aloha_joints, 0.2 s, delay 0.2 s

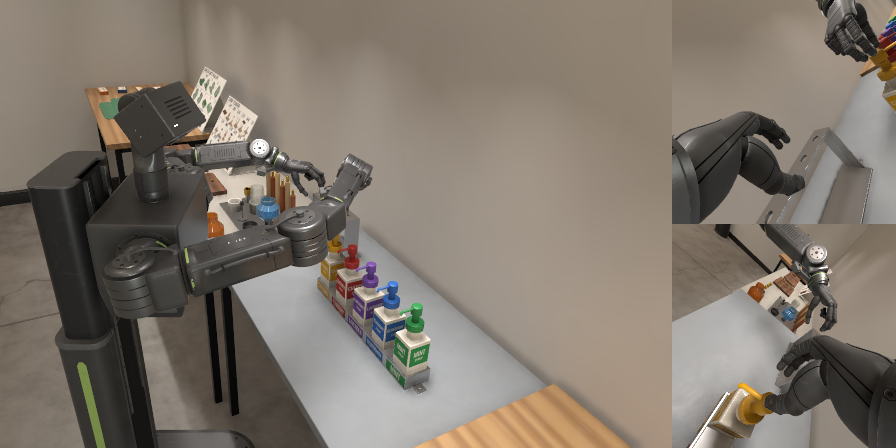R joints 98 -15 -86 56 120 -67 -43, 428 253 214, -1 0 -100, -35 94 0, 34, tips 13 15 105, 20 62 105, 5 62 106, -9 33 56, -18 33 50. L joints 104 124 -100 115 125 -35 -44, 381 499 200, 51 -14 -85, -82 22 -53, 45, tips 12 -11 105, 20 -68 106, 5 -68 106, -8 -34 55, -18 -34 49. Torso joints 638. Base. Camera 367 -963 829, 5 89 -45, 100 -4 4
[1.820, 2.157, -1.745, 2.002, 2.174, -0.603, -0.774, 0.56, 0.012, -0.011, 0.105, 0.020, -0.068, 0.106, 0.005, -0.068, 0.106, -0.008, -0.034, 0.055, -0.018, -0.034, 0.049, 1.709, -0.265, -1.503, 0.979, 2.093, -1.176, -0.742, 0.43, 0.013, 0.015, 0.105, 0.020, 0.062, 0.105, 0.005, 0.062, 0.106, -0.009, 0.033, 0.056, -0.018, 0.033, 0.050, 0.638, 0.000, 0.000, 0.000]

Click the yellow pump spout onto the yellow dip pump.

[1.821, 2.157, -1.745, 2.003, 2.175, -0.603, -0.774, 0.56, 0.012, -0.011, 0.105, 0.020, -0.068, 0.106, 0.005, -0.068, 0.105, -0.008, -0.034, 0.055, -0.018, -0.034, 0.049, 1.708, -0.293, -1.499, 0.935, 2.088, -1.181, -0.758, 0.43, 0.013, 0.016, 0.105, 0.020, 0.062, 0.105, 0.005, 0.062, 0.106, -0.009, 0.034, 0.055, -0.017, 0.033, 0.049, 0.638, 0.000, 0.000, 0.000]
